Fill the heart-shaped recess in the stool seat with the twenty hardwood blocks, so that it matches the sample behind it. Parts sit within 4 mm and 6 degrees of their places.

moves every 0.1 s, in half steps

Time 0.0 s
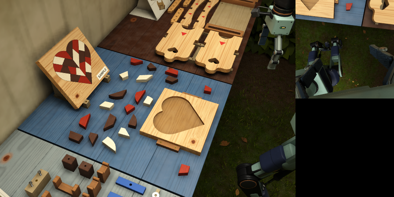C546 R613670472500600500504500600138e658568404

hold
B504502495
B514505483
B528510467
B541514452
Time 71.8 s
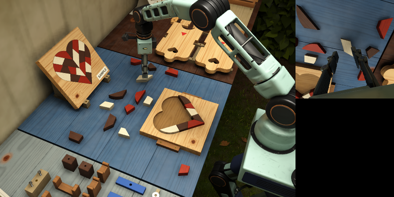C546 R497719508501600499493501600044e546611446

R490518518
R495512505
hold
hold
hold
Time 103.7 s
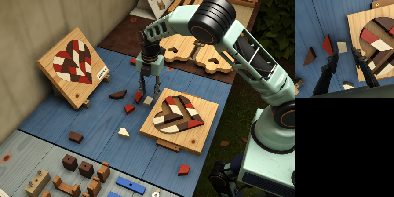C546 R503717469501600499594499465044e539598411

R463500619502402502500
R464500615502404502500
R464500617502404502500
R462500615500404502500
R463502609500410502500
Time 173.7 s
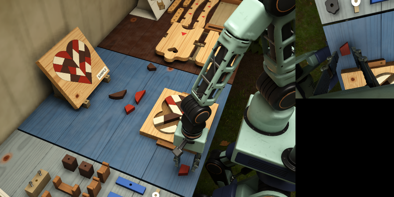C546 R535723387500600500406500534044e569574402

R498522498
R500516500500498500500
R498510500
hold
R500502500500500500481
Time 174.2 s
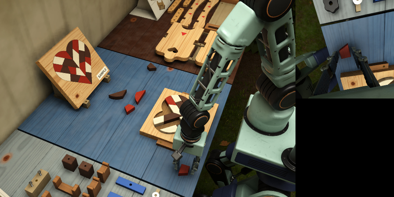C546 R534727387500600500406500533044e565576400

hold
hold
hold
hold
hold
R500498500500500500493
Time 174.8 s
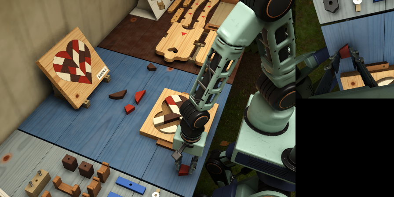C546 R534727387500600500406500533030e565576400

R500488502500500500504
R501476506500502500500
R499468522500512500500
R497466544500522500500
R492466576500536500500
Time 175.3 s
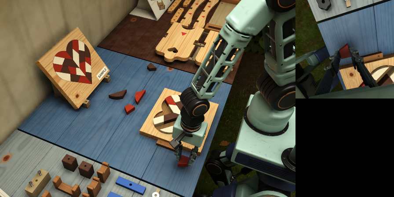C546 R534720394500600500410500544030e572573405

R490466606500550500500
R491472625500558500500
R491478633502562500500
R489486631502562498500
R490496618502556498500
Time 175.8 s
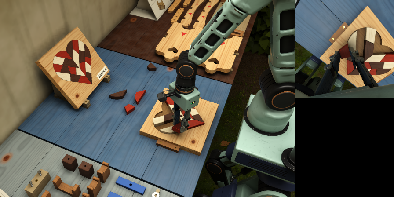C546 R532714424500600499442501582030e579570416

R493506593502542500500
R495512562504528501500
R498514530504516499500
R498512512
hold
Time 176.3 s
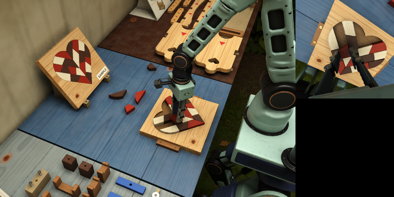C546 R530716439500600500463500593030e573572420

hold
hold
R500502500
R498508498500500502500
R498510498
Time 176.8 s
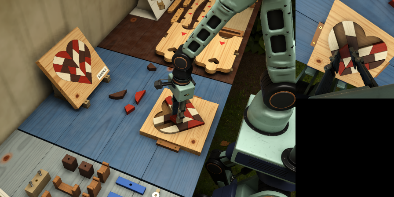C546 R530717439500600500463500593030e573572420

R500510500
R502510500
R502510500
R502508500
R504506501
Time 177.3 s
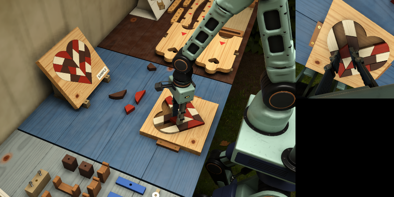C546 R531720439499600500463500593030e570573421

R504506501
R502508500
R500508500
hold
hold
hold
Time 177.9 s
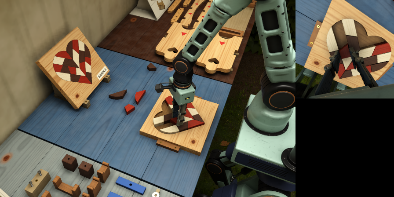C546 R531721439499600500463500593030e569574421

R500500500500500500510
R500500500500500500509
hold
hold
R500494500500500500504
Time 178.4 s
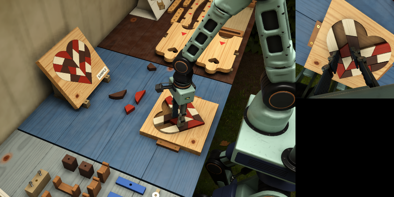C546 R531721439499600500463500593040e569574421

R500484502
R498478512500506500500
R492480529500514500500
R482486558500524500500
R474494588500536498500
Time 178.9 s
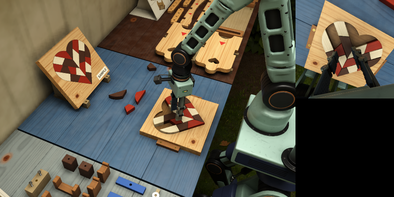C546 R529717446499600500473499596044e571573422

R469500612500546498500
R464502623500552500500e449530538
R463500627500554500500
R463500629502556500500
R463502631502556500500
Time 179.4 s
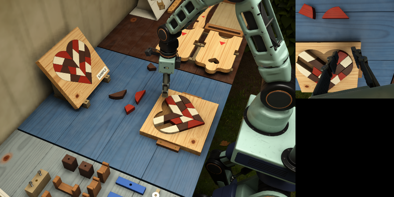C546 R520717478501600500521500598044e558582434

R463502631502554500500
R463500631502554502500
R463500629502554502500
R466500626502552500500
R466502617502550500500
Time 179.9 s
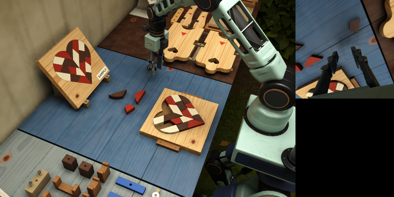C546 R511717510501600499562500578044e545598450

R471508600502542502500
R480516569502530502500
R488520540504518503500
R492518517
R499512506
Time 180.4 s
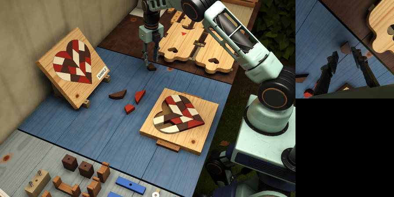C546 R505720530500600499582500557044e541611460

R500504502500500500500
hold
hold
hold
R502510500
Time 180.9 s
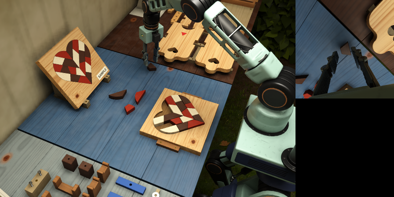C546 R505721530500600500582500557044e541612461

R502520500
R502524500
R500520500
R500516500
R500510500
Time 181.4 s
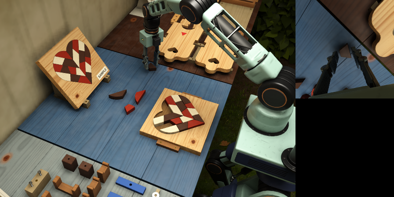C546 R505726531500600500582500557044e540614462

hold
R500502500502500500481
hold
hold
hold
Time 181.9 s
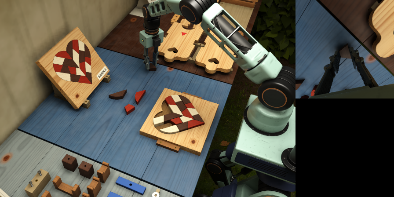C546 R505727531500600500582500557031e540614462

hold
hold
R500498500498500500493
R500490500498500500504
R501482496500502500500
R502478478502512500500
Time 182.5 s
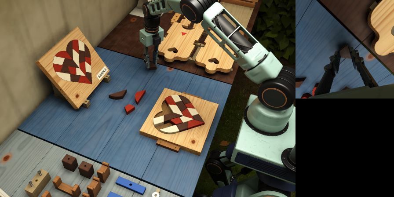C546 R505725530500600500583500556030e540613461

R507478455500524500500
R514476423500542500500e493450433
R520476396500556498500
R522476376498566498500
R523476370498570498500
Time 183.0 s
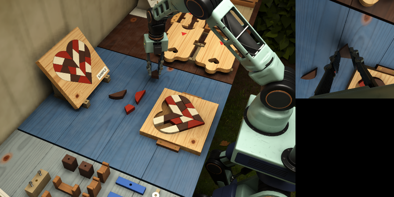C546 R509719508499600501599501517030e541599442

R524478364498574498500
R524480366498572498500
R524484366498572500500
R524488366498574500500
R526494366498572498500e534472403
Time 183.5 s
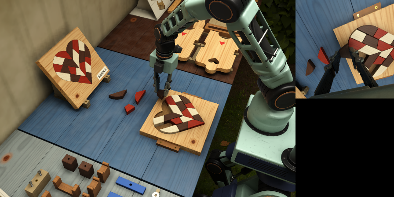C546 R517714468499600501583502444030e550585414

R524498366498572498500e538478404
R522500372498570500500e543484411
R520502386498564500500
R516506413498548500500
R510510441498532498500
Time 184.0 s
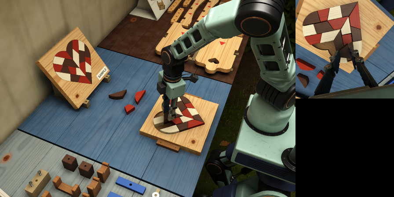C546 R522714438499600501541501409030e561580392

R504512470498516500500
R500512490498506500500
hold
R500502500
hold
R500500500
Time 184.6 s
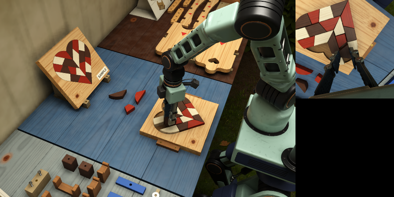C546 R522716435500600500537500407030e560581390

hold
R500504500
R498508500
R498510500
R500510500
R502508500
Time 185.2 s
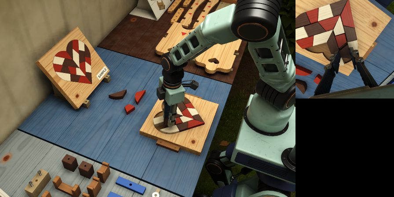C546 R522718435500600500537500407030e559582390

R502508500
R502506500
R504506501
R504506501
R502506500
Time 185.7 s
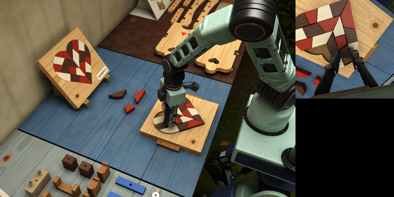C546 R523720436500600500537500407030e557583391

R500506500
R500506500
hold
hold
hold
R500500500500500500510
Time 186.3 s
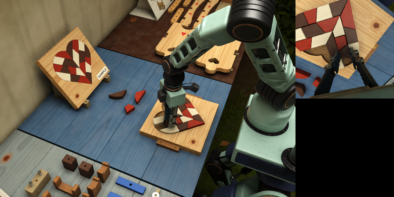C546 R523721436500600500537500407030e557583391

R500500500500500500509
hold
hold
R498494500500500500504
R498484500
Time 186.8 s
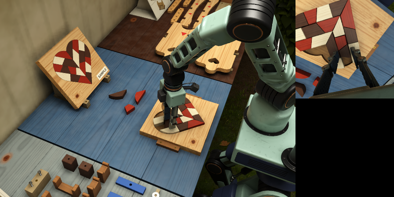C546 R523721436500600500537500407041e557583391

R491480506500498500500
R474480515500494500500
R449486530500486500500
R425494546500478500500
R406500558500472500500
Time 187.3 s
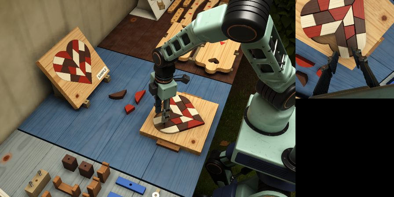C546 R515717440500600500544500410044e553585393

R395502564500470500500
R395502562500472500500
R398502561500472502500
R414506550500476502500
R439514536500482502500e462540527
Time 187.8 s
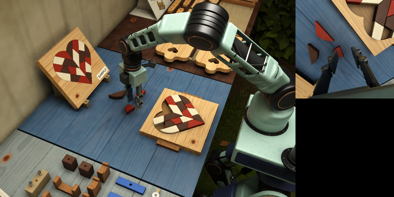C546 R486717458501600500567499426044e535599404

R465518521500490502500
R484518507501496504500
R495512503
hold
R500500500500500500500
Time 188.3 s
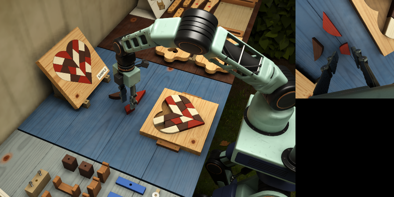C546 R481721461500600500571500429044e531603406

hold
R500500500
R500506500
R500516502
R500522502
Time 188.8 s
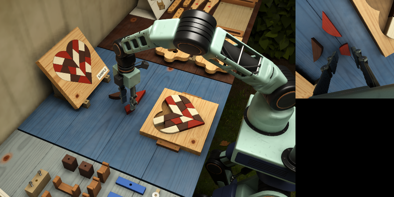C546 R481723461500600500571500429044e530604406

R500522500
R500516498
R502512500
R502508502
hold
